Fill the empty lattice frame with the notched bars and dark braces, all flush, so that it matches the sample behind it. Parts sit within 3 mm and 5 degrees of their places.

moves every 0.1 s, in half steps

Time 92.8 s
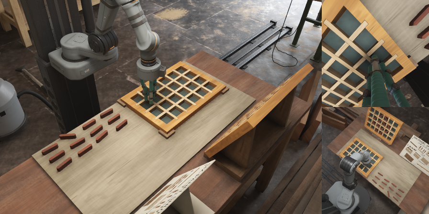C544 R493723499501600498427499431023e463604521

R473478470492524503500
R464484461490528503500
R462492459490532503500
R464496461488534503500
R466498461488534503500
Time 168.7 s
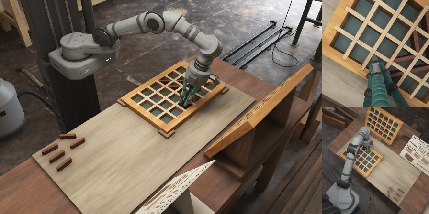C544 R533724496470595499450485586015e503639520

R502510500
R500510500
R500506500
hold
hold
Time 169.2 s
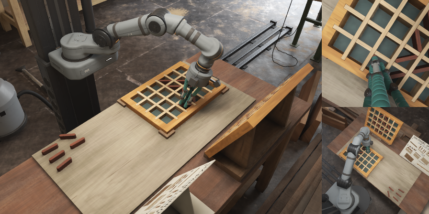C544 R533726496469595498451485586015e504641520

hold
R500500500500500500514
R500500500500500500506
hold
hold
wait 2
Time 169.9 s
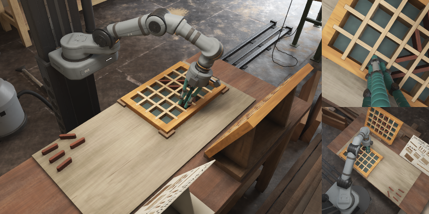C544 R533726496469595498451485586021e504641520

R500490500
R496480498
R481474490500498500500
R460474480500494500500
R435480468502490500500
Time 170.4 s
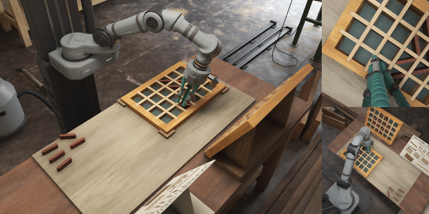C544 R529722494469595498449485585021e501635520

R416488461500488500500
R405496454500486500500e445454497
R403498455500484502500
R401498453500482502500
R401498451500482502500
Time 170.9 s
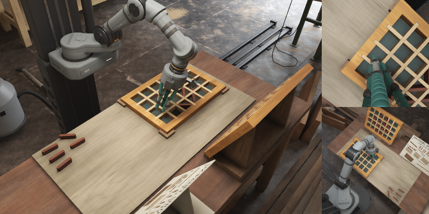C544 R504720482470595494437485576021e486622518

R399500451498480502500
R401500453498480502500
R401500453500480502500
R401500451500480502500
R401500451500480502500
